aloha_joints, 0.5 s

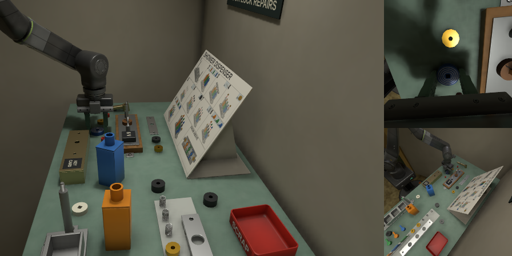R joints -44 45 78 0 57 -45, 494 333 14, 0 -1 -100, 100 -1 0, 42. Torso joints 409. Camera 551 -613 498, 25 86 -45, 97 -24 8
[-0.775, 0.788, 1.365, -0.003, 0.994, -0.784, 0.38, 0.409]

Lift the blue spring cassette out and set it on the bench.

[-0.775, 0.788, 1.365, -0.003, 0.995, -0.784, 0.50, 0.409]
